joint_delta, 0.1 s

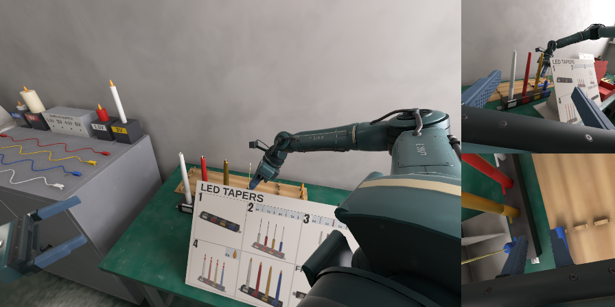R joints 93 80 -121 87 -55 48 -43, 444 -434 119, 26 43 -86, 53 -81 -24, 34. L joints 80 37 -111 74 23 61 -129, 512 41 260, -5 -100 7, -100 5 -5, 110. Torso joints 416. Base. Head -39 34. Camera 98 -56 612, 64 -52 -56, -63 -78 0

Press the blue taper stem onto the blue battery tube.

R517510486523426487674500 B500500500
